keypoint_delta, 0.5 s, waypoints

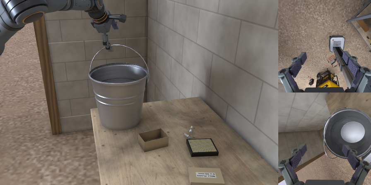R -110 263 1121, 27 74 61, -15 66 -74, 105. L -812 248 1359, 0 100 0, 85 0 -52, 106. Camera 682, 0 42 91, 100 0 0

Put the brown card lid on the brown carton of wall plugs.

R499497498501497503500503496 L501500501
